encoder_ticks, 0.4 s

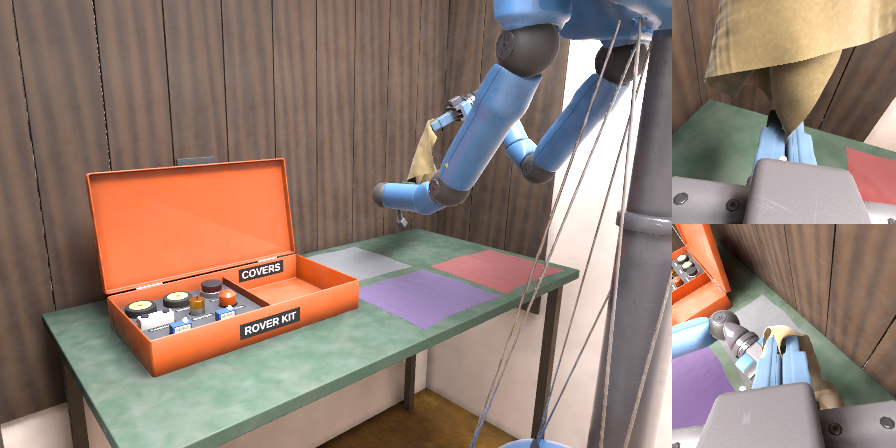R joints 16 31 110 59 -104 -38, 613 -173 422, 45 74 -50, 85 -53 0, 5. L joints -15 29 55 82 -64 -93, 618 -135 187, 17 -97 -17, -99 -17 0, 6. Torso joints 735. Base. Camera -450 1118 492, 75 -62 -24, -63 -77 1
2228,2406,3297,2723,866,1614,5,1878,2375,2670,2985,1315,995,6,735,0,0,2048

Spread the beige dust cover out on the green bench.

2228,2406,3297,2723,866,1614,0,1878,2375,2670,2985,1315,995,0,735,0,0,2048
